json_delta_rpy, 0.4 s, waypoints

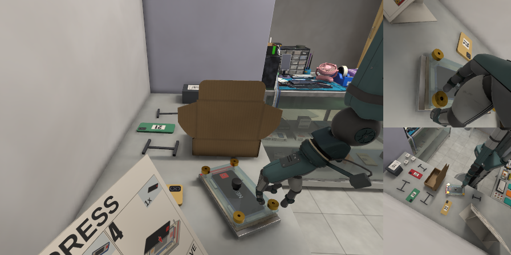R 389 240 53, 0 0 -100, 83 56 0, 21, tips 15 22 124, 15 72 125, 6 44 74. Base. Camera 291 636 452, 59 -64 -49, -73 -68 1

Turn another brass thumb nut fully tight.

{"arm": {"position": {"x": 0.0, "y": 0.0, "z": -2.0}, "rotation": {"roll": -0.1, "pitch": 0.1, "yaw": -1.0}, "grip": 0.16, "thumb": {"thumb_x": 1.0, "thumb_y": 5.0, "thumb_z": 0.0}, "index": {"index_x": 0.0, "index_y": -4.0, "index_z": 0.0}, "middle": {"middle_x": -0.1, "middle_y": 0.1, "middle_z": 0.2}}, "base": {"forward": 0.1, "left": 0.0, "turn_left": -0.1}}
